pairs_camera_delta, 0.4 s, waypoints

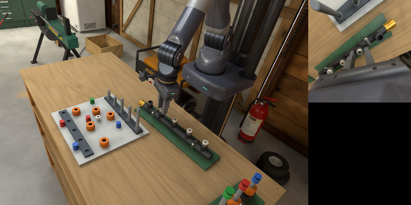R 32 21 813, -9 79 61, -37 -59 72, 30. Base. Camera 577, 10 -79 -60

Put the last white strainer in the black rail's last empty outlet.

position x=-4 y=-13 z=-11 rotation rx=-0.1 ry=+1.8 rz=+1.3 | base forward=+0 left=+0 turn_left=+0.0
